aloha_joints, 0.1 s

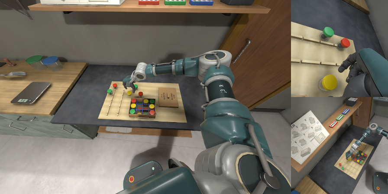R joints 90 42 -110 92 76 -35 22, 613 -93 81, -1 0 -100, 81 59 0, 34, tips 15 13 125, 15 81 125, 7 43 74, -10 40 66, -21 39 59. Torso joints 714. Base. Head -21 52. Camera 125 -30 608, 57 -22 -79, -36 -93 0
[1.574, 0.738, -1.923, 1.599, 1.318, -0.605, 0.388, 0.36, 0.015, 0.013, 0.125, 0.015, 0.081, 0.125, 0.007, 0.043, 0.074, -0.010, 0.040, 0.066, -0.021, 0.039, 0.059, 0.714, 0.000, 0.000, 0.000, -0.367, 0.906]

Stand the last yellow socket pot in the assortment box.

[1.554, 0.717, -1.921, 1.569, 1.307, -0.589, 0.389, 0.36, 0.015, 0.012, 0.125, 0.015, 0.080, 0.125, 0.007, 0.043, 0.073, -0.010, 0.040, 0.066, -0.021, 0.039, 0.060, 0.714, 0.000, 0.000, 0.000, -0.367, 0.906]
